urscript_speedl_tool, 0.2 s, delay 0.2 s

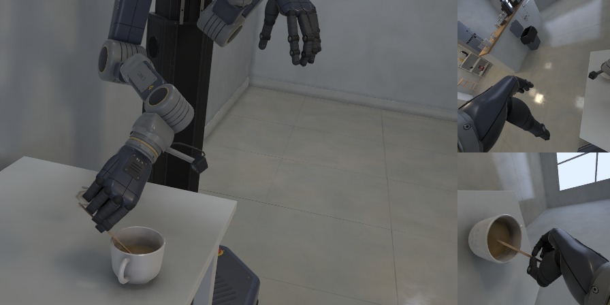R -166 491 809, -57 82 -5, 8 -1 -100, 0, tips 18 36 106, 19 52 108, 7 43 70, -10 41 62, -22 40 56. L 125 216 1064, 0 100 0, -53 0 85, 96, tips 15 12 123, 21 -106 124, 4 -106 125, -13 -107 122, -28 -104 102. Camera 1292, 4 38 92, 99 -11 0

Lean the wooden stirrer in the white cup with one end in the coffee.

speedl(in_tool([0.000, 0.000, 0.000, 0.00, 0.00, 0.00]), a=5) # right
rq_move(255) # right
set_thumb([0.000, 0.000, 0.000]) # right
set_index([0.000, 0.000, 0.000]) # right
set_middle([0.000, 0.000, 0.000]) # right
set_ring([0.000, 0.000, 0.000]) # right
set_little([0.000, 0.000, 0.000]) # right
speedl(in_tool([0.000, 0.000, 0.000, 0.00, 0.00, 0.00]), a=5) # left
rq_move(0) # left
set_thumb([0.000, 0.000, 0.000]) # left
set_index([0.000, 0.000, 0.000]) # left
set_middle([0.000, 0.000, 0.000]) # left
set_ring([0.000, 0.000, 0.000]) # left
set_little([0.000, 0.000, 0.000]) # left
